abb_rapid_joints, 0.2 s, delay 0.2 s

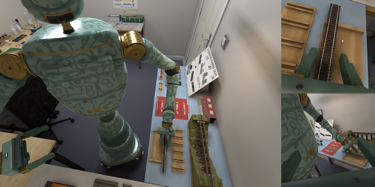R joints 24 51 -25 108 -68 94 -102, 322 -155 1258, -32 95 -7, 95 31 -5, 110. L joints -12 52 -38 86 -44 -2 -92, 320 350 840, 65 -29 -70, -40 -92 1, 46. Torso joints 525. Base. Camera 580 147 1726, -63 14 -76, 25 97 -3
T_ROB_R: MoveAbsJ [23.7,51.2,-25.4,108.4,-68.5,94.3,-102.1], vmax, fine, tool0;
T_ROB_R: g_MoveTo 110.0;
T_ROB_L: MoveAbsJ [-11.8,52.4,-38.1,85.8,-44.2,-1.8,-92.1], vmax, fine, tool0;
T_ROB_L: g_MoveTo 45.5;
Set_torso [524.7];
Set_base [0.0,0.0,0.0];

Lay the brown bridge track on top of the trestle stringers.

T_ROB_L: MoveAbsJ [-12.1,49.5,-36.2,82.6,-46.3,0.5,-93.7], vmax, fine, tool0;
Set_base [0.2,-0.1,0.0];
